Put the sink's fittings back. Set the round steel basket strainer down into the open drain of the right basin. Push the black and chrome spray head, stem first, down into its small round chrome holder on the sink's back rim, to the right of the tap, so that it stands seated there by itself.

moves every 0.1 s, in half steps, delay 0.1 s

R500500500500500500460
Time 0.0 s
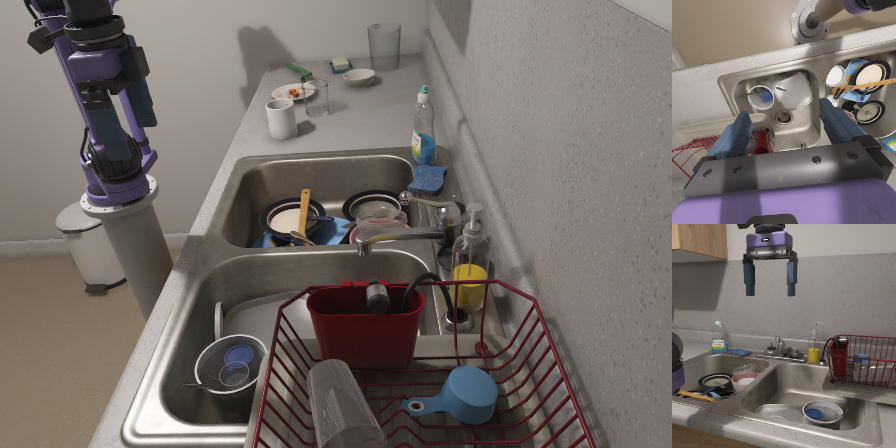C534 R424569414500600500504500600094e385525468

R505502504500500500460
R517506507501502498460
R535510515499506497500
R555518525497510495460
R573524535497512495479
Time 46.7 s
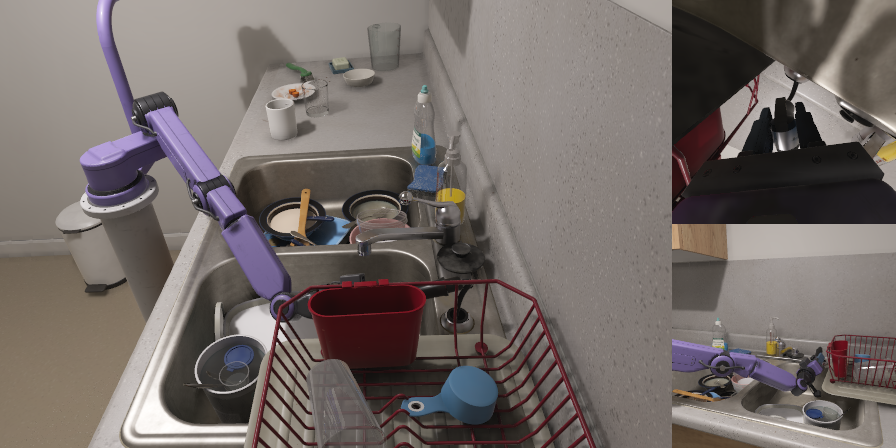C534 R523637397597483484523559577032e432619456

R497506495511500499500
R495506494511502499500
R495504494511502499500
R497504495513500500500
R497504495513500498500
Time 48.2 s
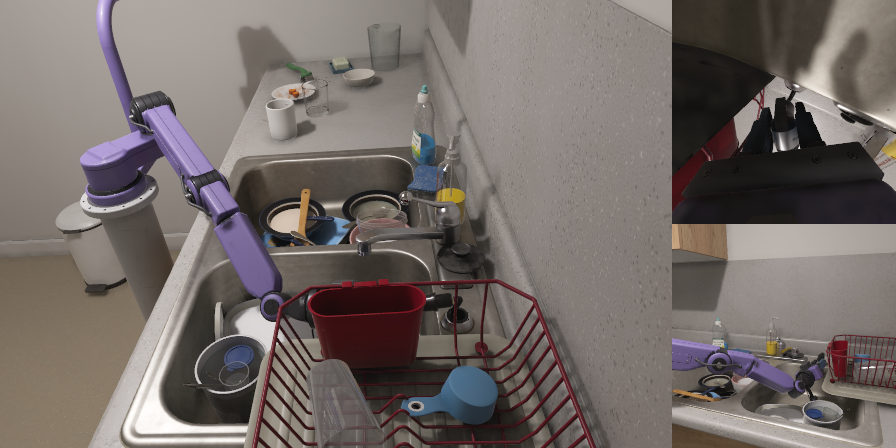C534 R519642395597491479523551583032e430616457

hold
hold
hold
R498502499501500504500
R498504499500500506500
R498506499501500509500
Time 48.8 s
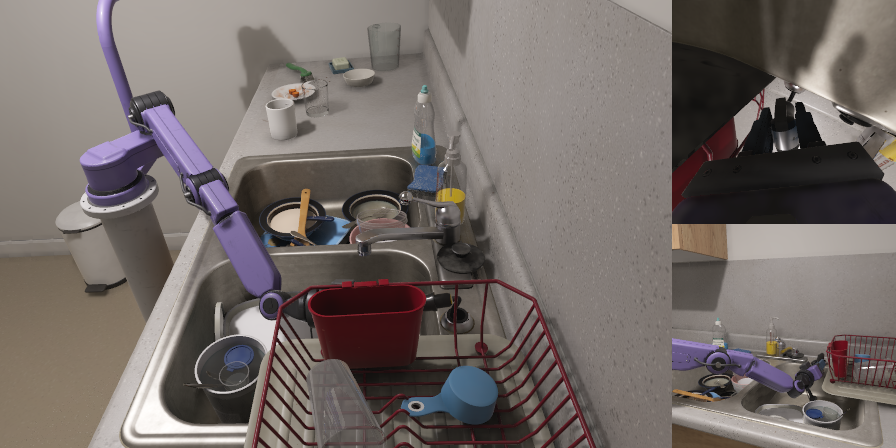C534 R518643395597493478522552583032e429615457

R497508501503500511500
R496508501503500511500
R496506499503500511500
R498506499503500511500
R497506501501500509500
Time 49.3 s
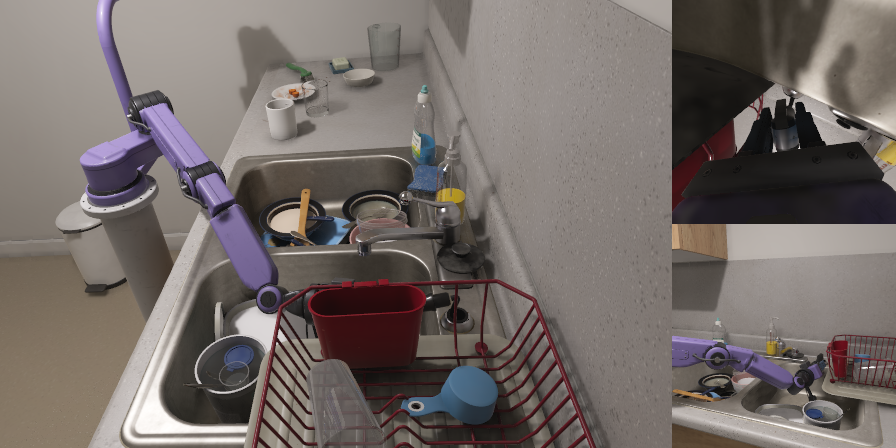C534 R518644395598502478518552584032e429611457

R497506501502500507500
hold
hold
hold
R500502500501500498500
R501504498502498494500
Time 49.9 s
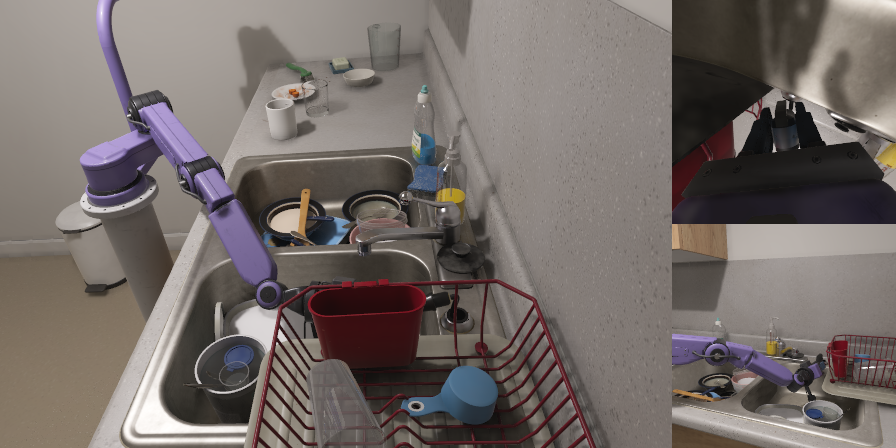C534 R517645395597507478516551584032e429609457

R503504499503498490500
R504504499504498489500
R504506499504498489500
R504506499504498489500
R503506499504498487500
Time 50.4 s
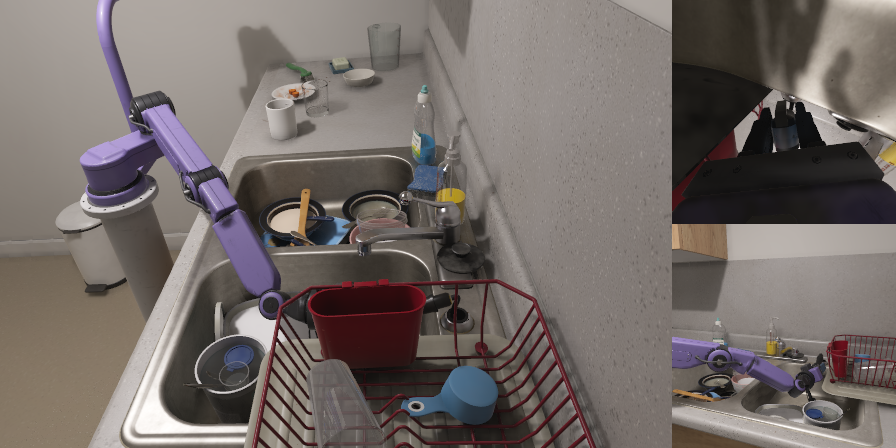C534 R518647395598499479519548586032e430614456

R504504499504500487500
R504504499504500487500
R503506499502500488500
R499508496498500493500
R497508495494500500500
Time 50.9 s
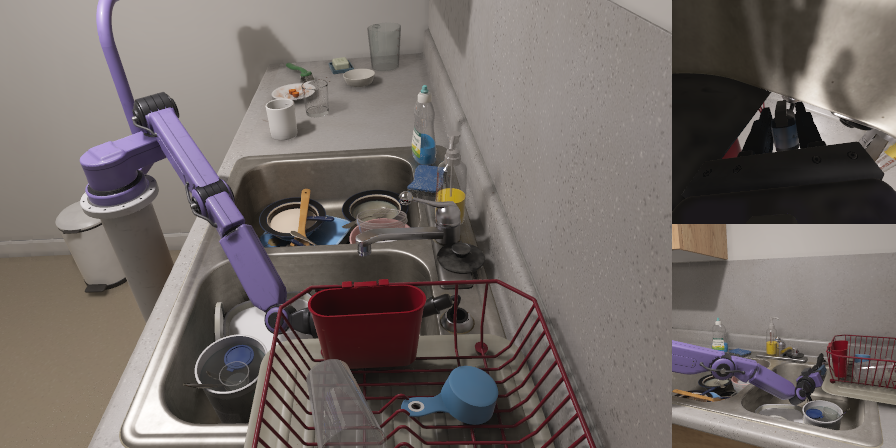C534 R520648394597488479524542587032e432621455

R495508496492502504500
R493508496492502506500
R495506496494502505500
hold
hold
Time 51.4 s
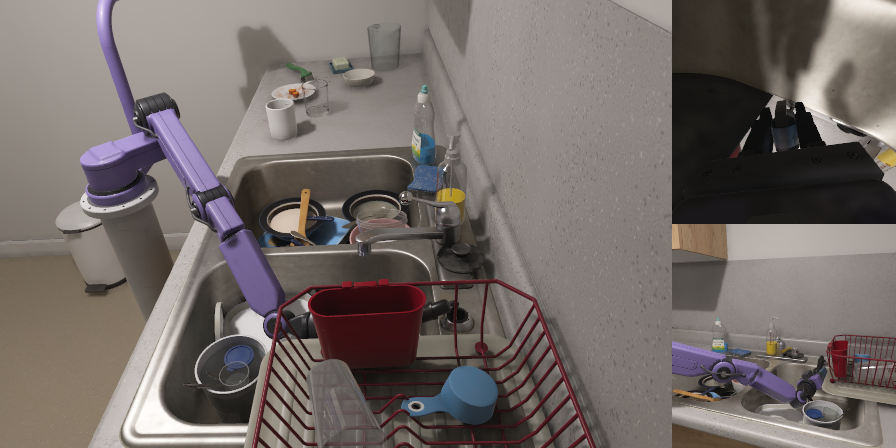C534 R519650393597489478524548584032e431623455

hold
R497500501499502504500
R497498501498504508500
R499498502498504512500e494488513
R499498502497506516500e493482515
R499498502497508518500
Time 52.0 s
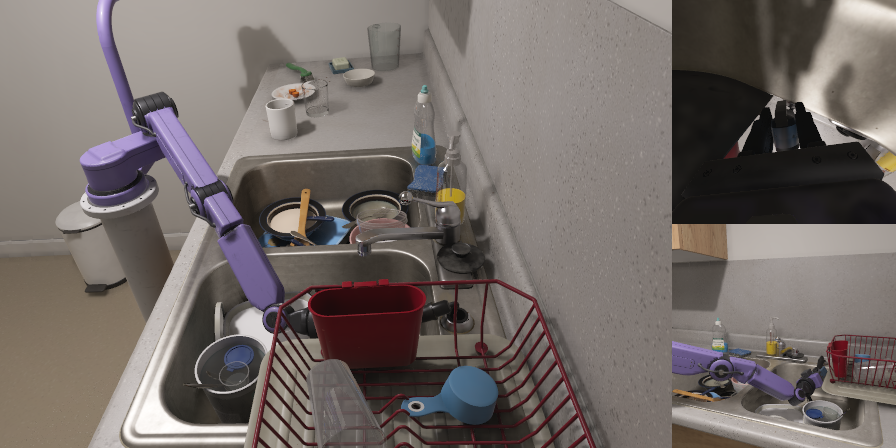C534 R518650394597494476524550583032e430621456

R499498502497508518500
R497496503498506518500
R497494503500504519500
R496492501500502519500
R496490501502502520500
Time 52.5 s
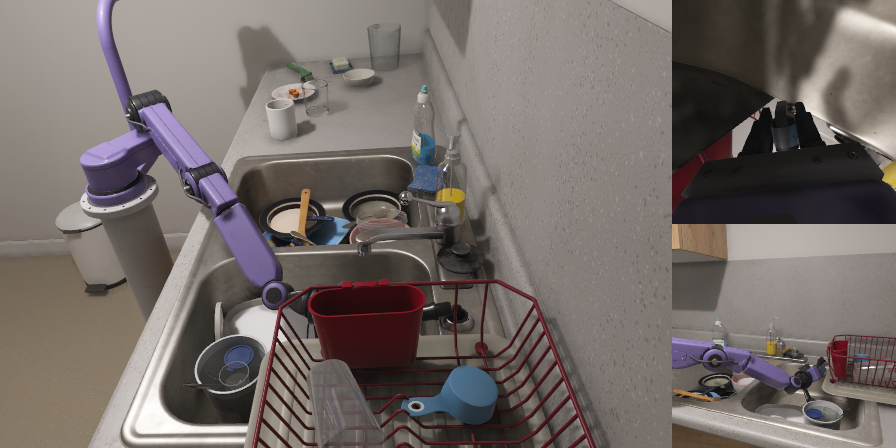C534 R518649394595510470519556581032e429612460

R496490499504502520500
R496492501502500520500e508444496
R496490501502500520500e511438493
R496490501504500520500e510442495
R498490499504502520500e509448497
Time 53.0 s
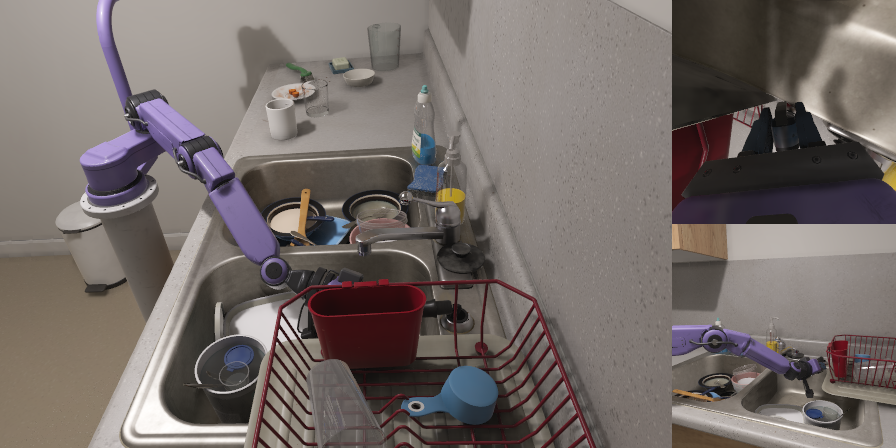C534 R517647394591528470510556582032e430598459

R498490499502502520500
R497492501503500518500
R497494501503500516500
R498496499
hold
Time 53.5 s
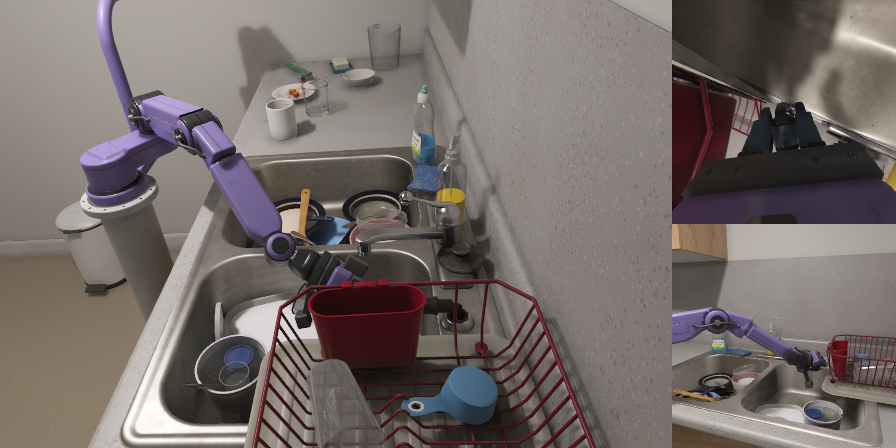C534 R517644394585544470501555584032e433586458

hold
hold
R497496501501500504500
R497494501501500511500
R500494500502502515500
R498494499502502520500
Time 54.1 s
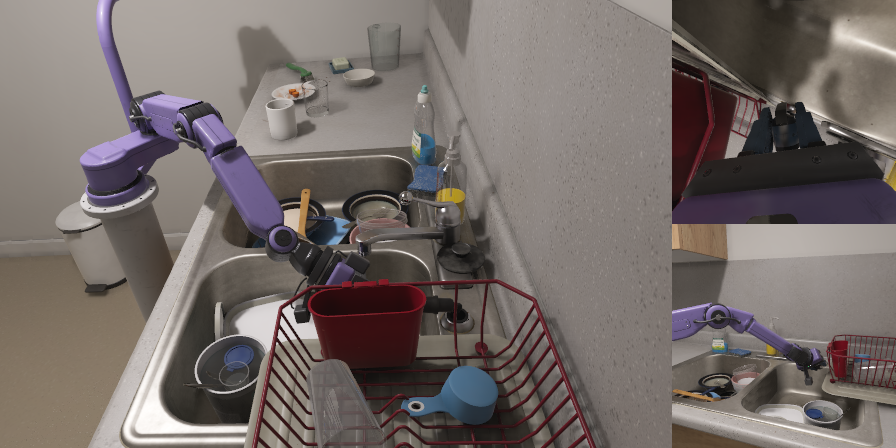C534 R516644394582548470499554584032e434583458

R498494499504502522500
R498492499503504524500
R500492500503504524500
R500492500503502524500
R500492500501500523500
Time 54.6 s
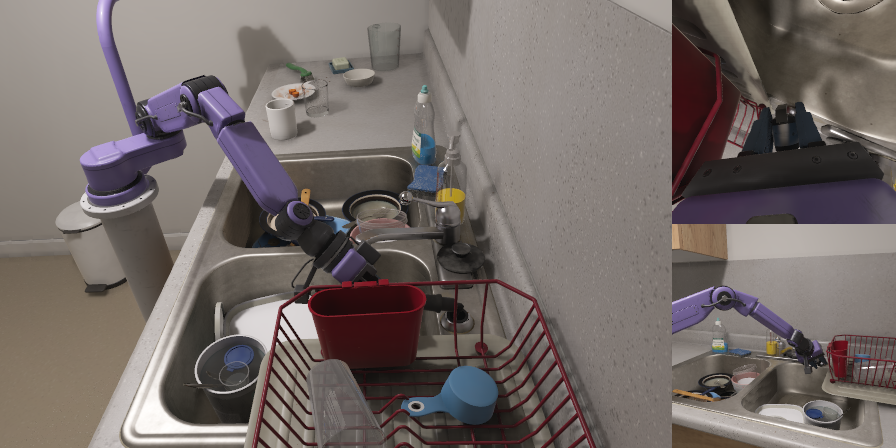C534 R517642394570564469491551585032e440570456

R500490500495498522500
R502488501490498520500
R502490501488496519500
R500490500488494517500
R500490500487494515500
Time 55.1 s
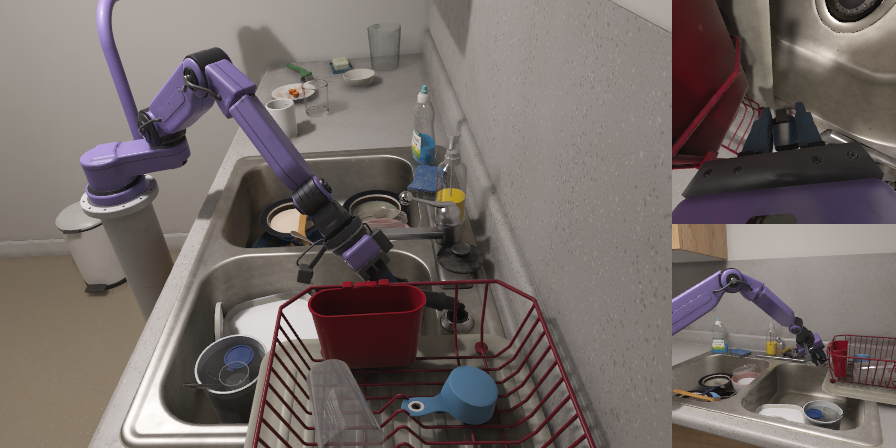C534 R517639393557574465481554582032e445559453

R502490501486494517500
R502490501486494517500
R503490503486494517500
R503490503486496519500
R501490503485496521500
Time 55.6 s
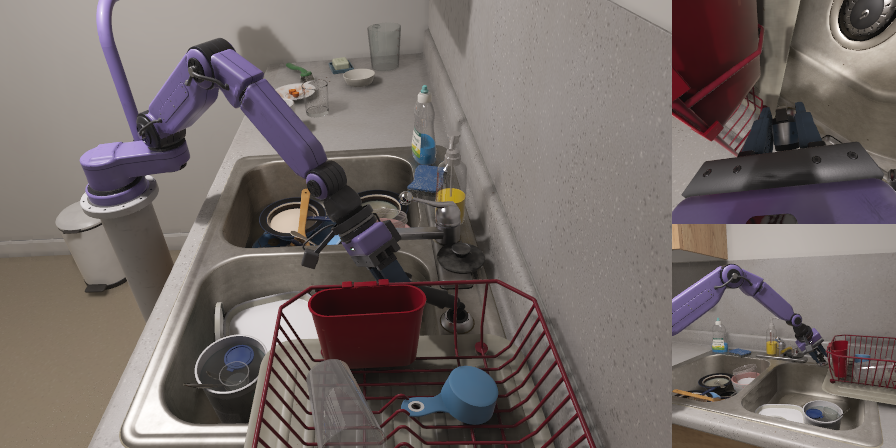C534 R518636393548577457470560574032e447557455

R501490503483494520500
R503492503486494517500
R501494503489496515500
R499496502492498512500
R499498502
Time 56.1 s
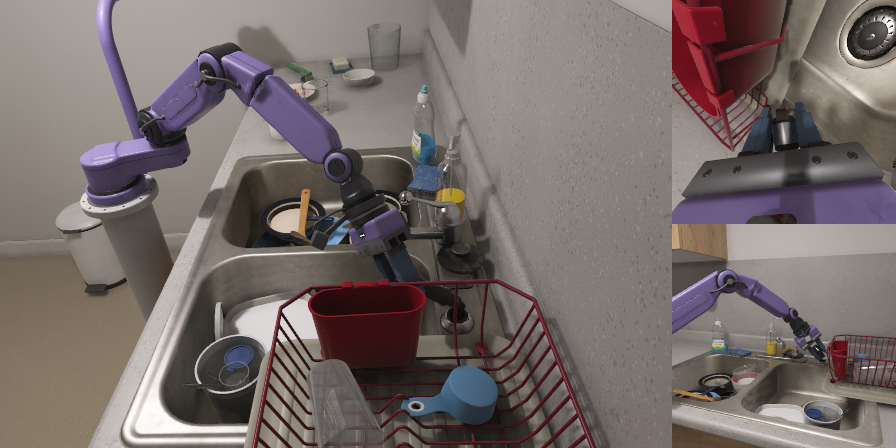C534 R519633393538577448458564564032e449560461

hold
hold
R499500502499496504500
R502498501496494507500
R504494501491490510500
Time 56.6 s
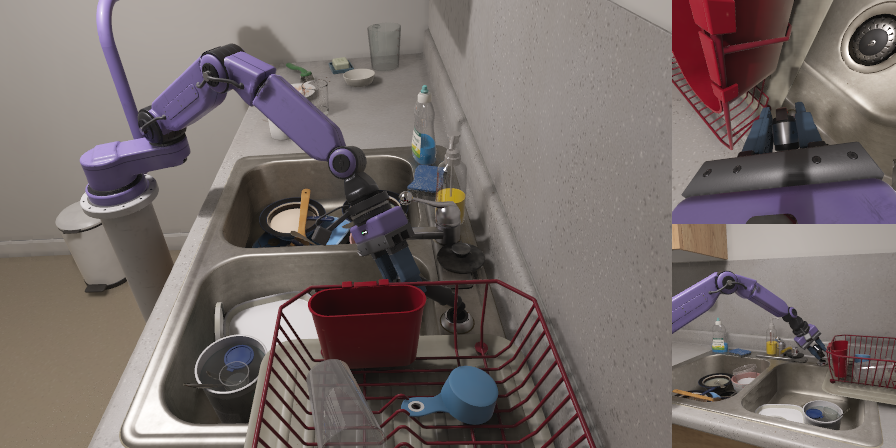C534 R519632393536576446455565562032e450561461

R504492501486488512500
R504492499483486514500
R504492499485486514500
R506492500485486514500
R506492500483486516500
